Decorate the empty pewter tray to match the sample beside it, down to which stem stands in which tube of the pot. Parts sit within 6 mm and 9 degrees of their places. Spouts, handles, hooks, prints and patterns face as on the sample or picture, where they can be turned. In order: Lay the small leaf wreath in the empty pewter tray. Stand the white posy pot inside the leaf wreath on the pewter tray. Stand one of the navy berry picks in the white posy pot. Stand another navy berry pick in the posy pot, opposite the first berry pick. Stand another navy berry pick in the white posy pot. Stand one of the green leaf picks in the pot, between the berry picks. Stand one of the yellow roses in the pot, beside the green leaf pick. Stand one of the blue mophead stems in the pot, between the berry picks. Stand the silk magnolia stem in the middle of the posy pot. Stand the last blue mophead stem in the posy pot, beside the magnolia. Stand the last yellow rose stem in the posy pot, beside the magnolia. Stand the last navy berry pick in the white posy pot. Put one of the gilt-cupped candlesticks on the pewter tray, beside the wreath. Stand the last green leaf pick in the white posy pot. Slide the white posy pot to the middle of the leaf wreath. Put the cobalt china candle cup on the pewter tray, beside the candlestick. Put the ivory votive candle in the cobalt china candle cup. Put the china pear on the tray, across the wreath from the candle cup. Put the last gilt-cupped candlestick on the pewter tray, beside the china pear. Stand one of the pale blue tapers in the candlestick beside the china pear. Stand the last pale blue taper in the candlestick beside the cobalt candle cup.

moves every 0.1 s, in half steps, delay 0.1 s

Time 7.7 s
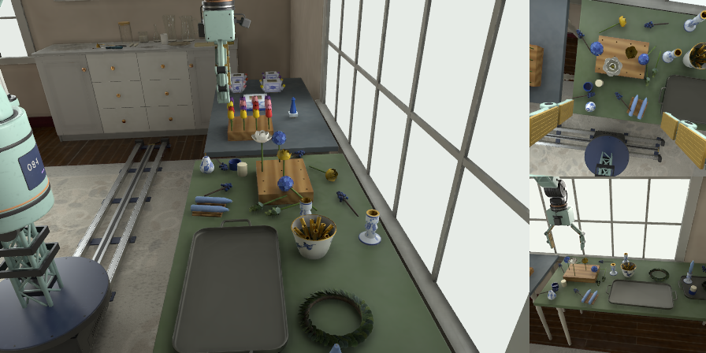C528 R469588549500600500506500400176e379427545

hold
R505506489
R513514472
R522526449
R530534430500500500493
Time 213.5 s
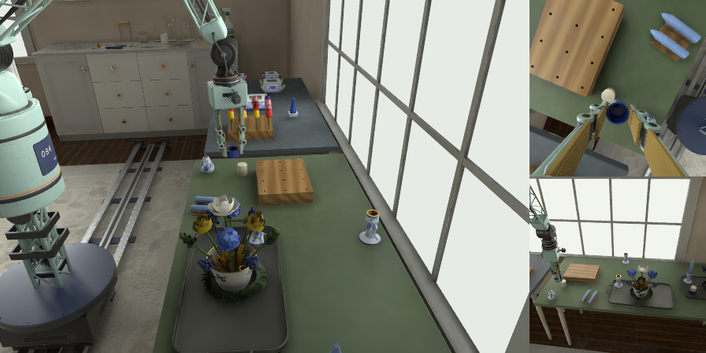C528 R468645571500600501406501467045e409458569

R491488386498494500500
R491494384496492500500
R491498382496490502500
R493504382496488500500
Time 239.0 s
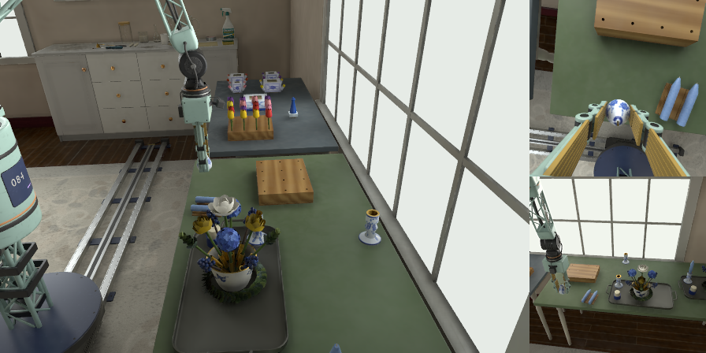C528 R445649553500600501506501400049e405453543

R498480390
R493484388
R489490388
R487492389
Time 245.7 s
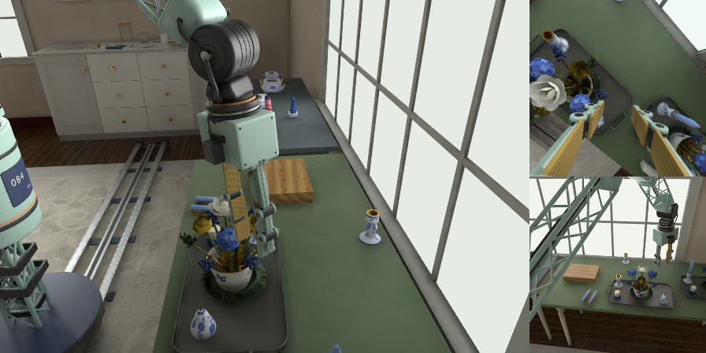C528 R499613408510599493557489419063e403463456

R583508575503536494500
R581510579503536492500
R578510582503534492500
R576512582503534492497
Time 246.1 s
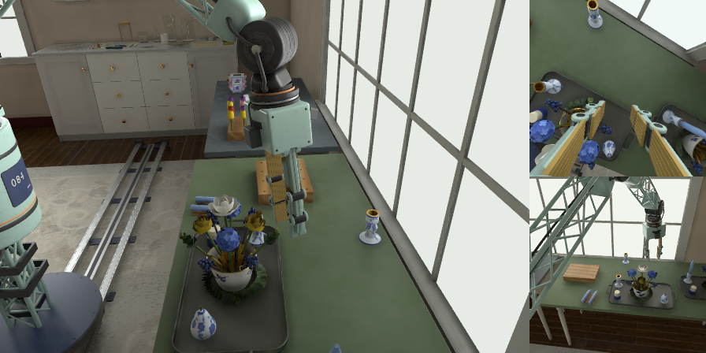C528 R515615424511599492533489406059e412470466

R576514582503536492500
R574512582503536492500
R576514582503536492500
R575516580503536492500
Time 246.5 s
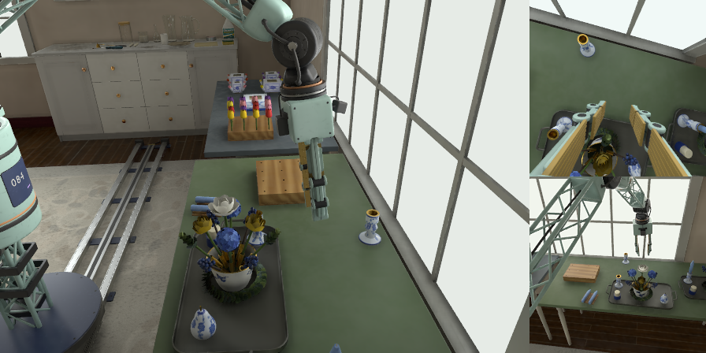C528 R531618441513599491506490401056e420479477

R573518578505536489500
R573518578505536489500
R573518574505536487500
R573524574505536487500
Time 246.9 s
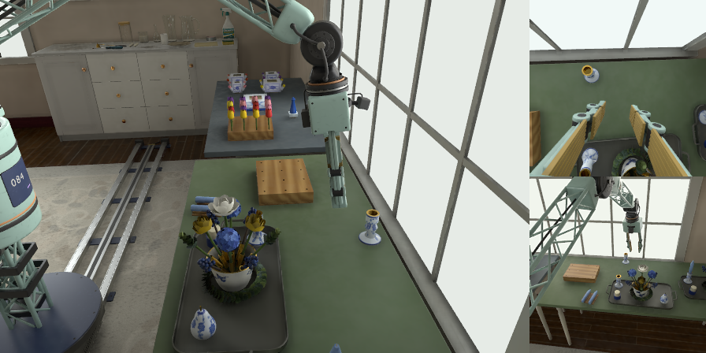C528 R547621458515598490479493402056e428489487

R574528570505534487500
R576536568505530487500
R569544559503522488500
R560544546501514488500
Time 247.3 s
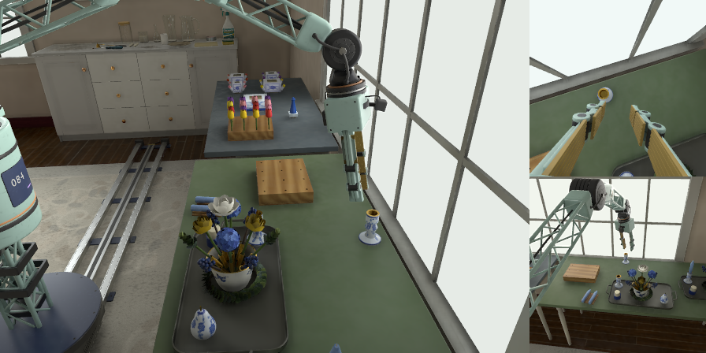C528 R561628472519598489457498410056e436505495

R546542531501506490500
R530538517
R515526506
R506514501
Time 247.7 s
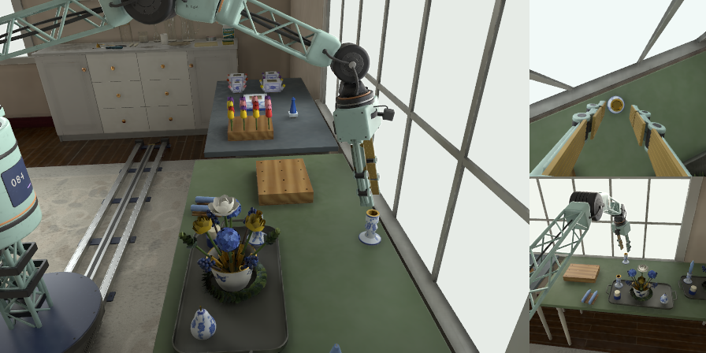C528 R568636476522597488454499411056e439515498

hold
hold
hold
R504512496500500498500
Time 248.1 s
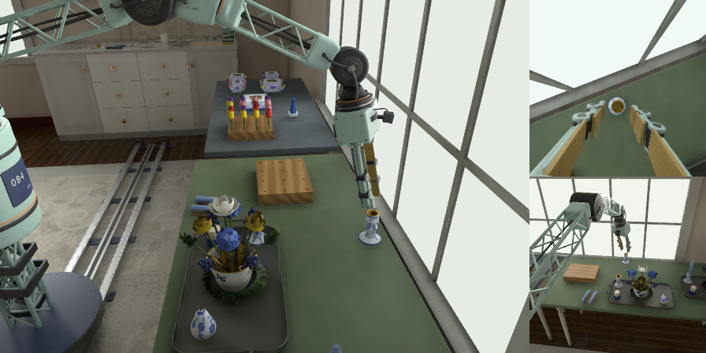C528 R568636477523597488455500411056e439515498

R507524493
R507536495
R506538497
R506536497500500498500
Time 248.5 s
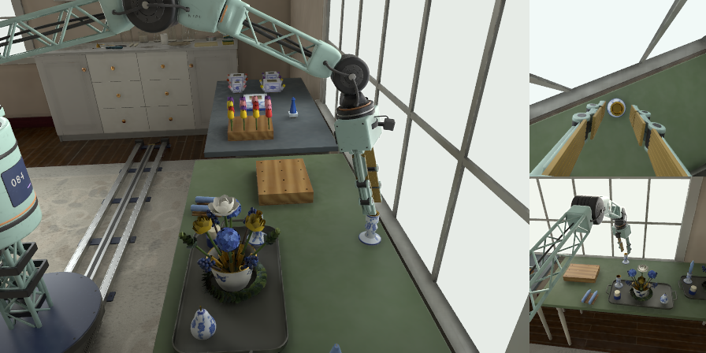C528 R570642476523597488455500411056e440520498

R504534498
R502526498
R502520498
R502516498
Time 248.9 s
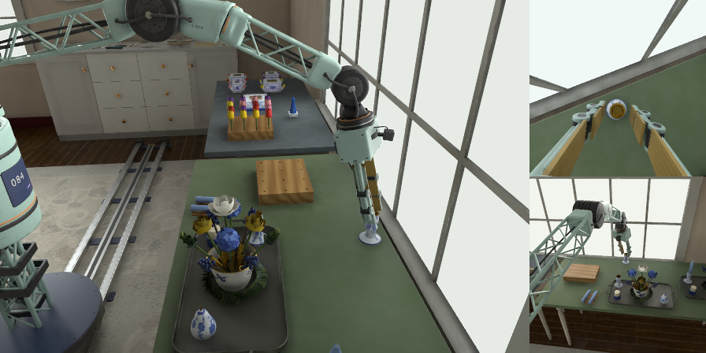C528 R570648475523596488455500411056e441524497

R502512500
hold
hold
R500498500500500500470
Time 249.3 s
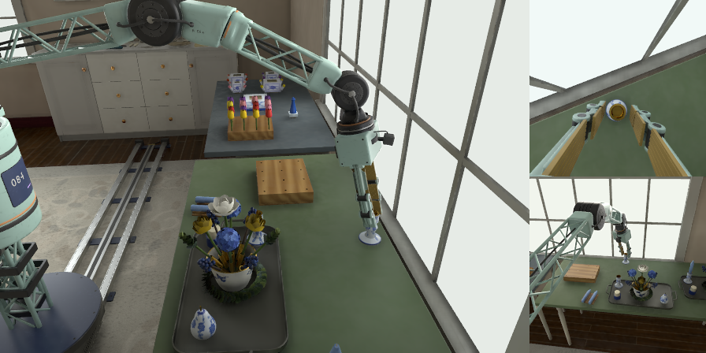C528 R571650475524596488455500411056e441526497

hold
hold
hold
hold
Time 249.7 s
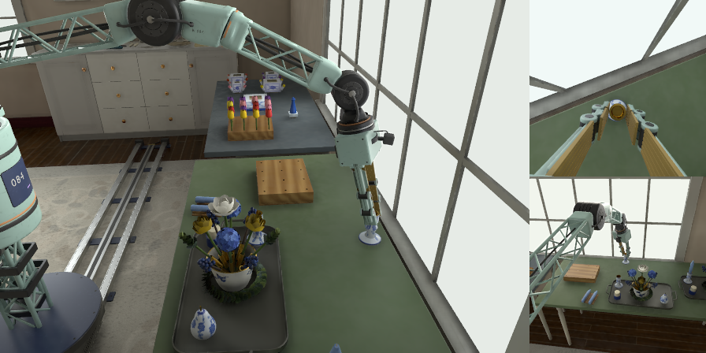C528 R571650475523596488455500411033e441526497

hold
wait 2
R500488500
R500476498
R493460491
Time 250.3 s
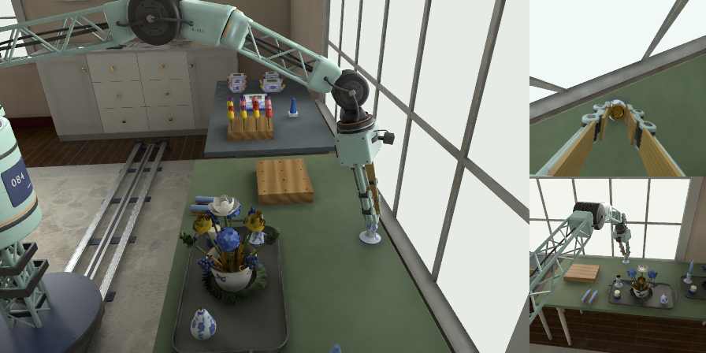C528 R571648475524596488455500411032e441524497

R484454482502504500500
R468450463502510500500
R454448447500516502500
R444456434500524502500
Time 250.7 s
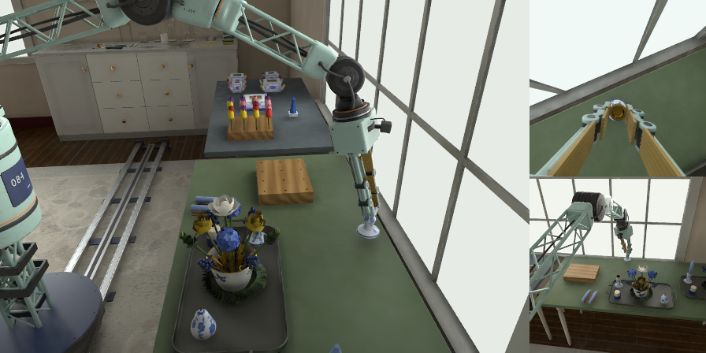C528 R565638468524596487449501414032e437510494

R439458426500532504500
R437460423500538504500
R437464421500538504500
R436468419498538504500
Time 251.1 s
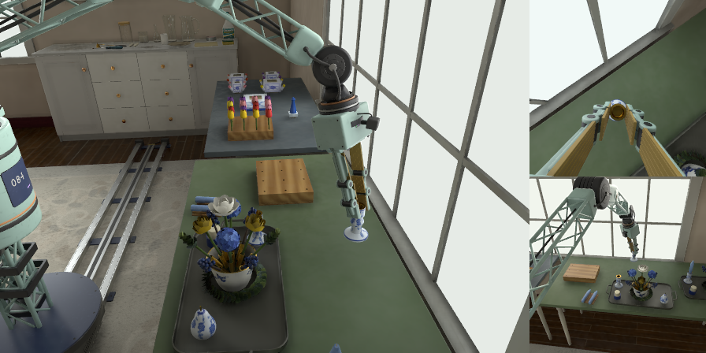C528 R552630452521596482430502429032e431496487

R438468416498538504500
R440472416498538504500
R440472414500538504500
R440480414500538504500
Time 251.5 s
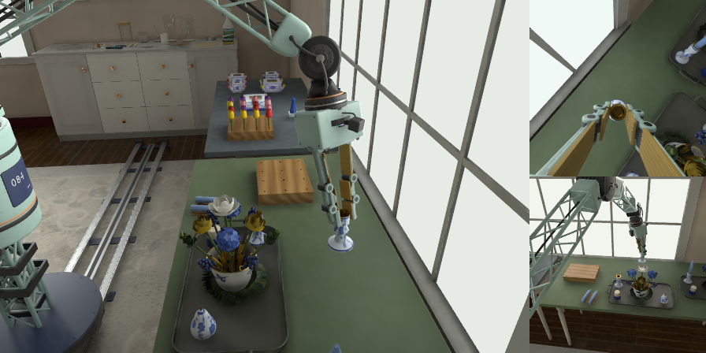C528 R539624435515596478413502450032e425488479

R436488415498538504500
R431494421498538502500
R423500426498540502500
R420506431498538502500
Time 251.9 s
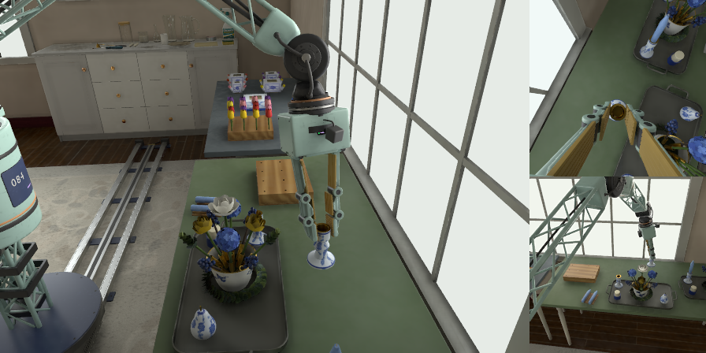C528 R525622418508597475403502476032e420482471

R418512433498538504500
R414520437498538504500
R417528441500538504500
R426536448500534502500
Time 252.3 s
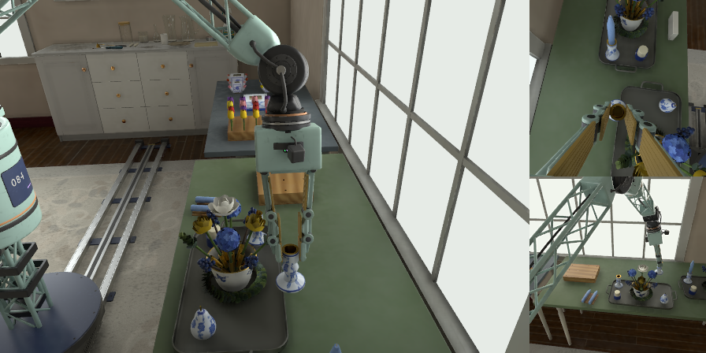C528 R507626405500597474400501503032e416479463

R436548453500530504500
R452562467498524504500
R467566478498516502500
R483560488498508500500
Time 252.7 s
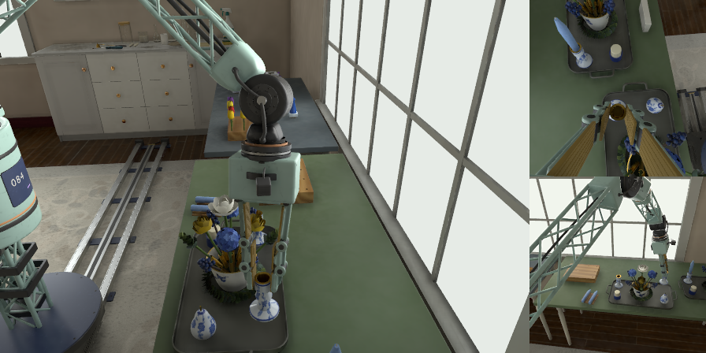C528 R497638397494597475402500521032e416484456

R493544495498504500500
R498528500
R498514500
R500502500
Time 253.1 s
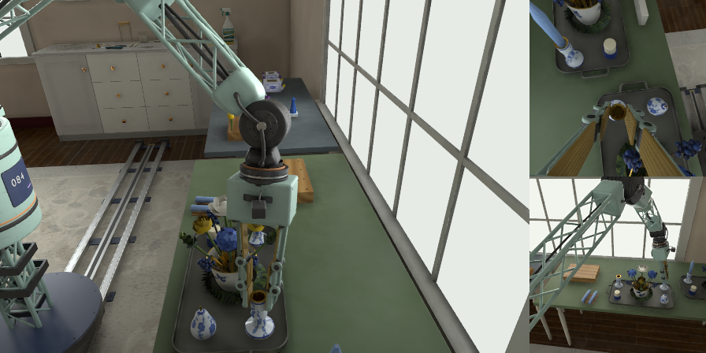C528 R496645396494596474403499522032e418488455

hold
hold
hold
R500508500
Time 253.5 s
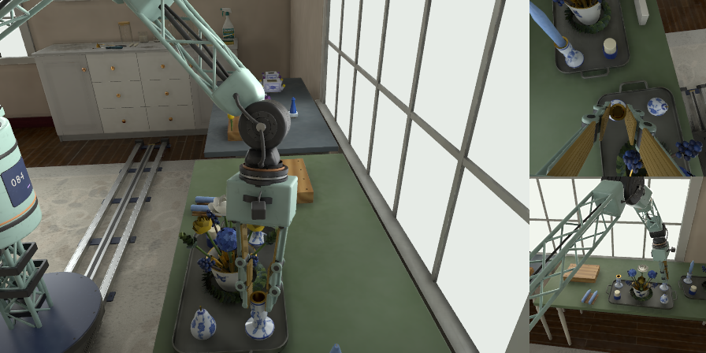C528 R496645396494596474403500522032e418488455

R502518500500498498500
R502520500
R502514500
R500508500
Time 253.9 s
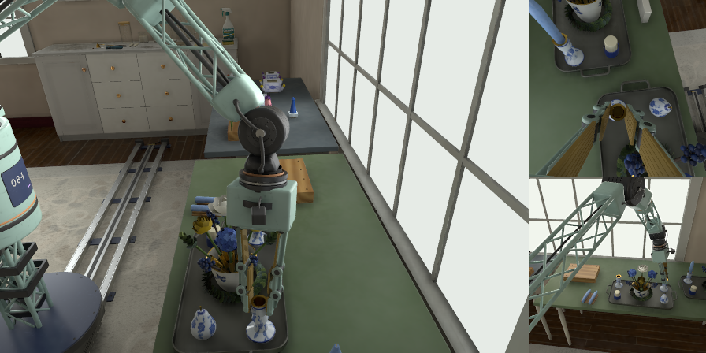C528 R496648396495596474402501522032e418490455

R500506500500500500518
hold
hold
hold
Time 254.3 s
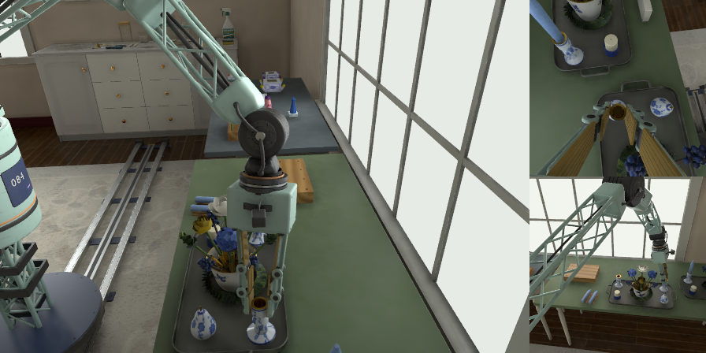C528 R496649396495596474402501522043e419491455

hold
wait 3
R500490502
R501476506
R501456512
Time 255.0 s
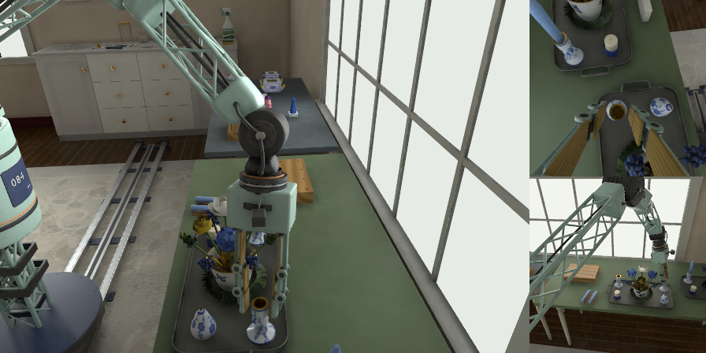C528 R496648397495596474402501522051e418489455

R502442516
R498420518502498502500
R492402521502494504500
R486390520505488506500
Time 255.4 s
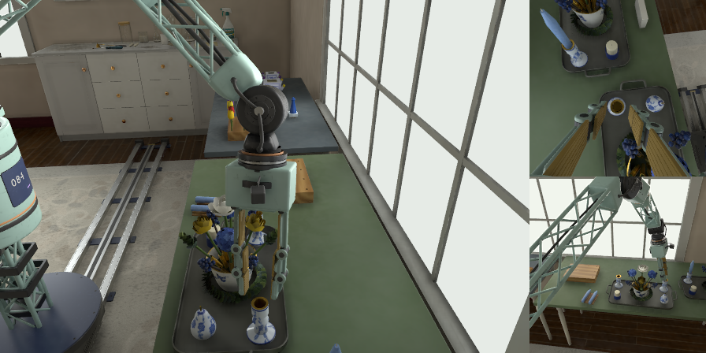C528 R496631401495597474402500519051e413478459

R482386520505482509497
R478388521508476513500
R479390525510470515500
R478406533510470515500
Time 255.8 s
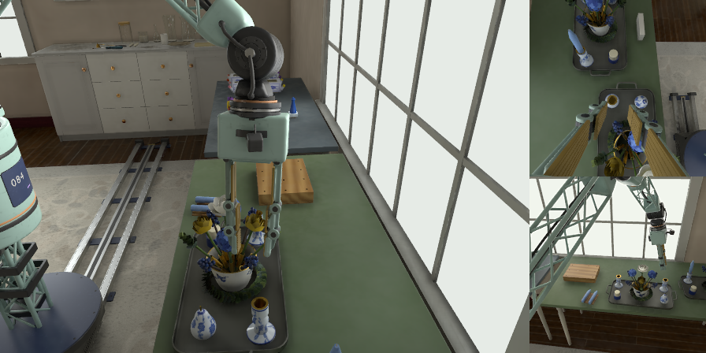C528 R492611405494597477400495505048e405463463

R477422547510472513497
R475444567510472513500
R473462584510470513500
R473486600512468515500
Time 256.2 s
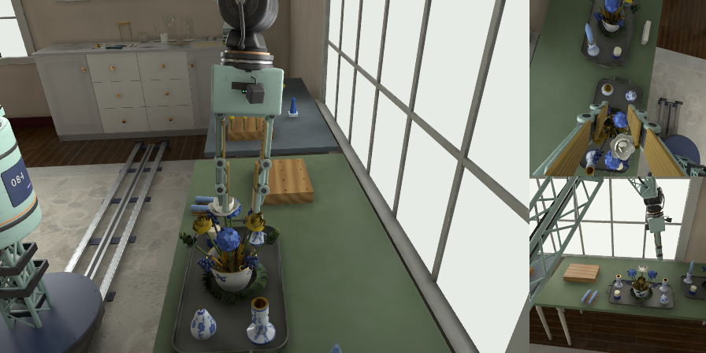C528 R487595416491598481402488483045e399452471

R472502608512468515496
R472518612514466515500
R475526614514466515497
R476534611516466514500
